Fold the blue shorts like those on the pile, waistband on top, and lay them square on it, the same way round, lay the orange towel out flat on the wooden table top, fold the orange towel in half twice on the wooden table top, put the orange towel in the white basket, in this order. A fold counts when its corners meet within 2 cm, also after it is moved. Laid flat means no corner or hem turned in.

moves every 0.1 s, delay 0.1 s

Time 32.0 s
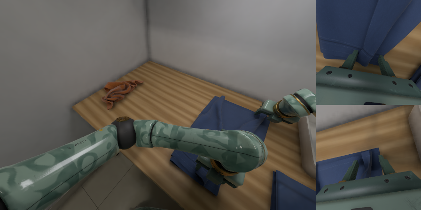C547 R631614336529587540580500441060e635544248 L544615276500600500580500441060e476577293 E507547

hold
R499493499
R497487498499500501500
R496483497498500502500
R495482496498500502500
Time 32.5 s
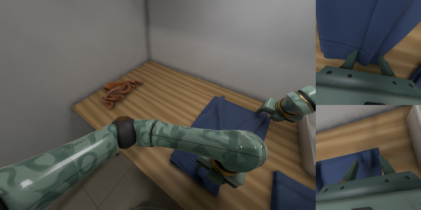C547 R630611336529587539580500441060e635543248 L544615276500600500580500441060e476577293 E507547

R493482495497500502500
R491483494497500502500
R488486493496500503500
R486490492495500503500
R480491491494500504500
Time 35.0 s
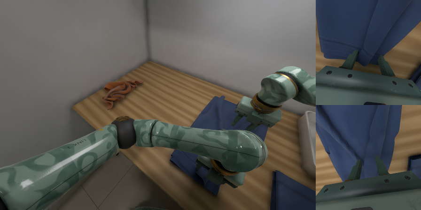C547 R584603314500600500580500441040e631538258 L544615276500600500580500441060e476577293 E507547

hold
R500500500499502499500
R501501500499504499500
R501502501499506498500
R501503501498508498500
R501506500498509498500
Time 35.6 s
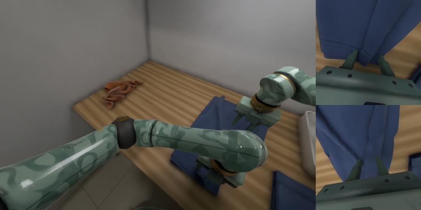C547 R585604314501600499578499437040e630538259 L544615276500600500580500441060e476577293 E507547

R501508500498509498500
R501509500497509498500
R501510500497510498500
R501511500498510498500
R500511500498509498500
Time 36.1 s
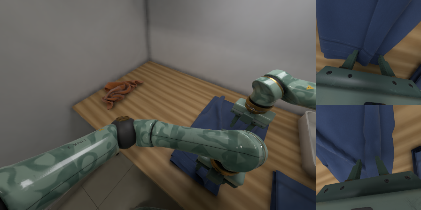C547 R585608314505600493564492424040e628540263 L544615276500600500580500441060e476577293 E507547

R500511499498507498500
R500511499499505498500
R500510500
R500509500
R500505500
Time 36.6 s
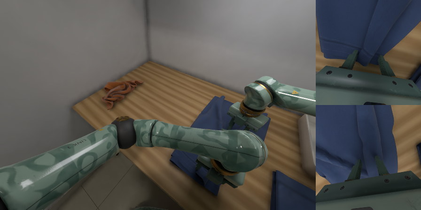C547 R585615314507599490555488417040e626543265 L544615276500600500580500441060e476577293 E507547

hold
hold
R500501499
R500503499
hold
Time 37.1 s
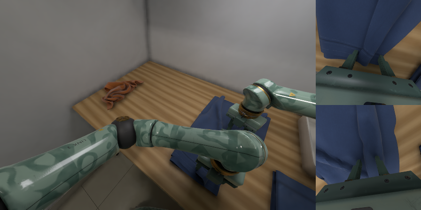C547 R586616314507599490555488417040e626544265 L544615276500600500580500441060e476577293 E507547

hold
hold
R500500500
R500501500
hold
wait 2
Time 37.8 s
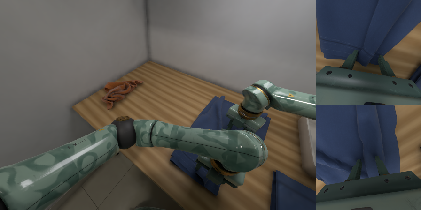C547 R586617314507599490555488417040e626544265 L544615276500600500580500441060e476577293 E507547

R500501499
hold
R500501500
R499500500
hold
hold
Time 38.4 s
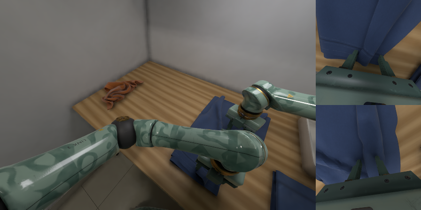C547 R586618314507599490555488417040e626544265 L544615276500600500580500441060e476577293 E507547

hold
R500501500
hold
R500501499
R500500499500500500497
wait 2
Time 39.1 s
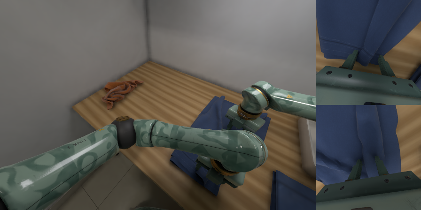C547 R586619314507599490555488417037e626545265 L544615276500600500580500441060e476577293 E507547

hold
hold
R500501500
hold
hold
R499500499
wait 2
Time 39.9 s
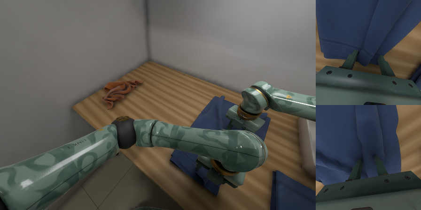C547 R586619314507599490555488417037e626545265 L544615276500600500580500441060e476577293 E507547

hold
R500501500
R500502500
hold
hold
R500501499
R500502499
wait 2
R500500499
R500498499500500500492
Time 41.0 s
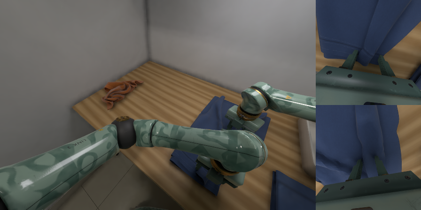C547 R586619314507599490555488417037e626545265 L544615276500600500580500441060e476577294 E507547

R500498499
R501499498500500500490
R501499498
R501499498500500500496
R501499498
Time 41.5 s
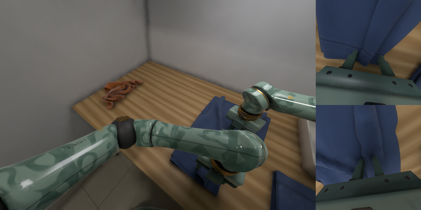C547 R586619314507599490555488417025e627545265 L544615276500600500580500441060e476577293 E507547

R501500497500500500496
R501500497
R501500498500500500495
R501499498
R501499498500500500496
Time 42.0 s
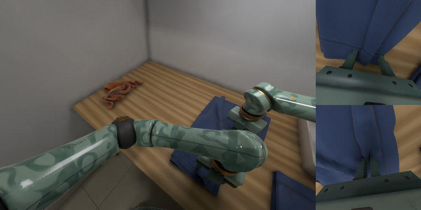C547 R586619313507599490555488417012e627545264 L544615276500600500580500441060e476577293 E507547

R501500498
R501500497500500500497
R501500497
R501500498
R501500498
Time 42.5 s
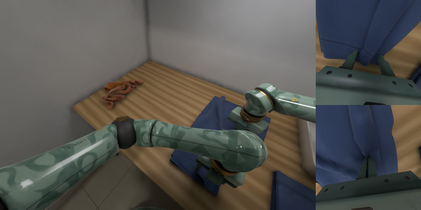C547 R587619312507599490555488417003e628545263 L544615276500600500580500441060e476577293 E507547

R501499498
hold
hold
R500500499
hold
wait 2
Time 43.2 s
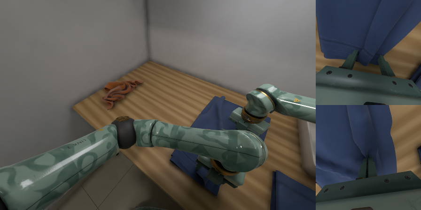C547 R588619311507599490555488417003e628545262 L544615276500600500580500441060e476577293 E507547

R500497499501500501500
R501495499502500502500
R501493498503500502500
R501492497504500502500
R502491497505500503500
R503491497505500503500
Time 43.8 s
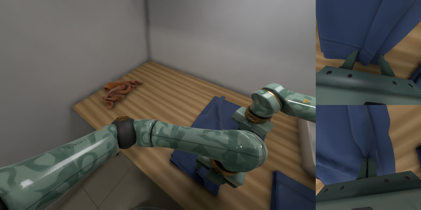C547 R588616310504600495555493417003e630544258 L544615276500600500580500441060e476577293 E507547

R503491496506500504500
R503491495506500504500
R504493494507500504500
R505495494507500505500
R505496493508500505500
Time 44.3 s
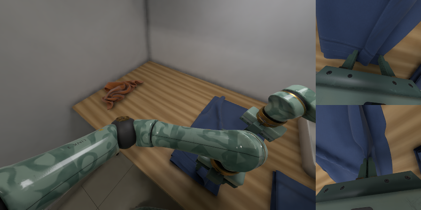C547 R590612308496600506555507417003e635543248 L544615276500600500580500441060e476577293 E507547

R506497492509500505500
R506499491509500506500
R506501491508500506500
R506502492508500505500
R505503493508500505500
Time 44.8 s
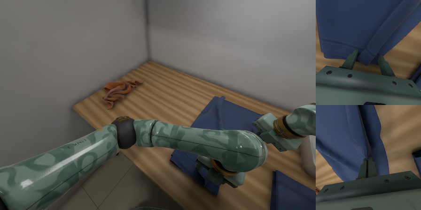C547 R593611304486597521553525419003e639543232 L544615276500600500580500441060e476577293 E507547

R504504494508500505500
R504505494507500505500
R503505495506500504500
R502505496505500503500
R502504497505500503500
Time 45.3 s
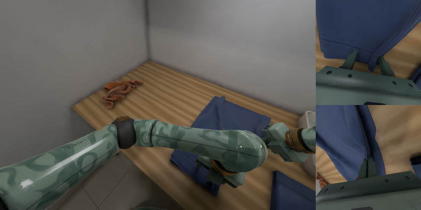C547 R596614301477591534550541424003e640542221 L544615276500600500580500441060e476577293 E507547

R501503497505500503500
R501503498505500503500
R501502498504500502500
R501501498
hold
